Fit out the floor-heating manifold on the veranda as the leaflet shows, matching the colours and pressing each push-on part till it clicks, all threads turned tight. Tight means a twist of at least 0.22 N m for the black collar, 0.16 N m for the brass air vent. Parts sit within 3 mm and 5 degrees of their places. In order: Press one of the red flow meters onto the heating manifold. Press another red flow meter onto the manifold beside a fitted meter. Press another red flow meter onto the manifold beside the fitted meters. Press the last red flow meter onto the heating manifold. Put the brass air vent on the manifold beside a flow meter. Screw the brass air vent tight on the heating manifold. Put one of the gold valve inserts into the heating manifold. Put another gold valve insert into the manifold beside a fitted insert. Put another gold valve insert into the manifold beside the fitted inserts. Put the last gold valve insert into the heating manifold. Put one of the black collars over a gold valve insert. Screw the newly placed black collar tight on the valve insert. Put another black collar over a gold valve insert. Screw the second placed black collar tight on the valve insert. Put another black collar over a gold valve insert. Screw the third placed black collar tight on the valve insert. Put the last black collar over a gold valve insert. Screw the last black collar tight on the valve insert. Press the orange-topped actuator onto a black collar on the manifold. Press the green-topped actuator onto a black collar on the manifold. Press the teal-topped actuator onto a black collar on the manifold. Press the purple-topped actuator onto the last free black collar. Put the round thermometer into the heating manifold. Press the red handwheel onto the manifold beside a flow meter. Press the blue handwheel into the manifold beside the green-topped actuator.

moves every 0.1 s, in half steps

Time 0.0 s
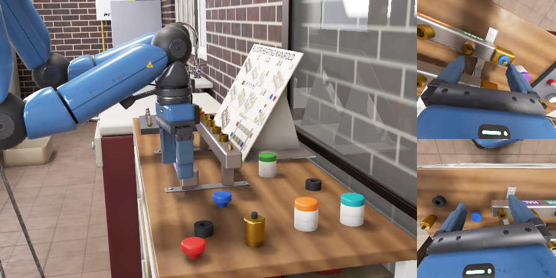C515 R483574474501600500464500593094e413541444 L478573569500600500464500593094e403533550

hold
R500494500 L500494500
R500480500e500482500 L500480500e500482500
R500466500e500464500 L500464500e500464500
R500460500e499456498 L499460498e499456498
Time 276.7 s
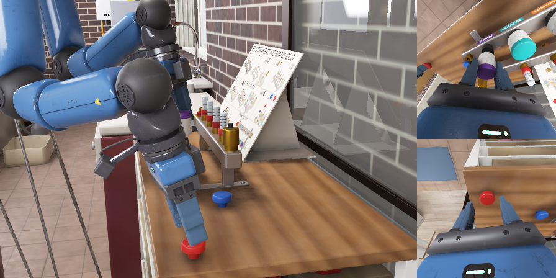C515 R491581419524597509465500594057e416533464 L484557502522597487550500587038e414530556

hold
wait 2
L500502503
L500506503
L498512501
L498516501
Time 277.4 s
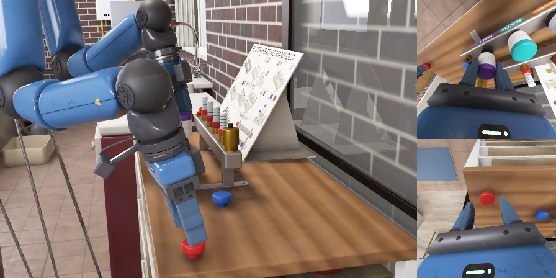C515 R491581419524597509465500594057e416533464 L484558502522597487550500587038e413530556

L500516500
L500516500
L500514500
L500512500
hold
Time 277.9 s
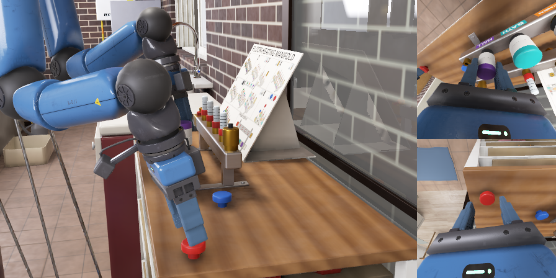C515 R491581419524597509465500594057e416533464 L484562502522597487550500587038e412531557

hold
L500510500
L500518500
L500526500
L500532500
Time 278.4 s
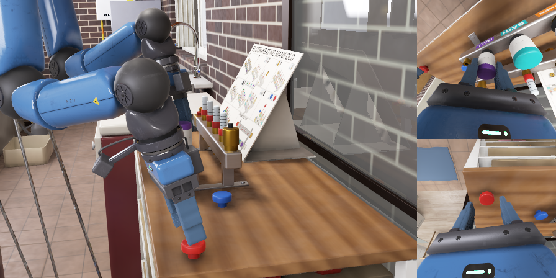C515 R491580419524597509465500594057e416533464 L484563502523596487550500587038e412531557

hold
L500532500
hold
hold
R504500499 L500524500
L500514500
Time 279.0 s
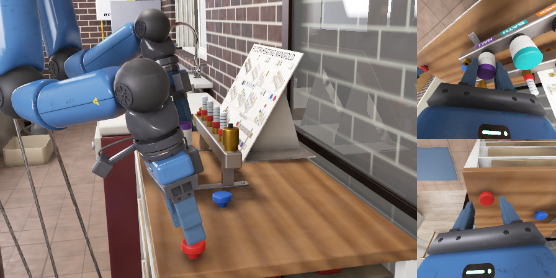C515 R491580419524597509465500594057e416533464 L484563502524596487550500587038e412531558

L500506500
L500498500
L500496500
hold
hold
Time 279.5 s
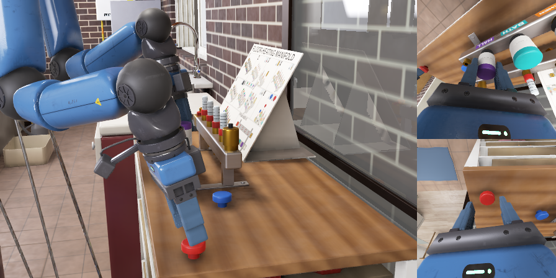C515 R491581419524597509465500594057e416533464 L484563502523596487550500587038e412531557

L498498501500500500500
hold
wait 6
L498500501500500500515
hold
hold
